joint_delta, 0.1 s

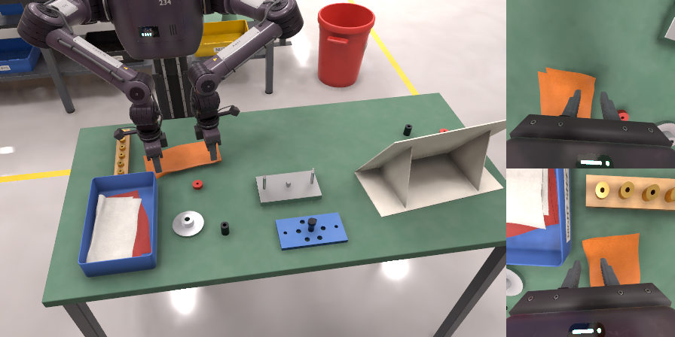R joints 108 12 -128 97 -54 14 75, 460 -50 915, -1 0 -100, -99 -15 1, 36. L joints 100 32 -118 108 -67 1 83, 432 127 915, 0 0 -100, 99 16 0, 37. Torso joints 777. Base. Camera 1455 132 1872, -69 9 -72, 14 99 -1

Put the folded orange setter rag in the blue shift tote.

R466489492479511477494500 L473491482482527477490500 T501 B500500500
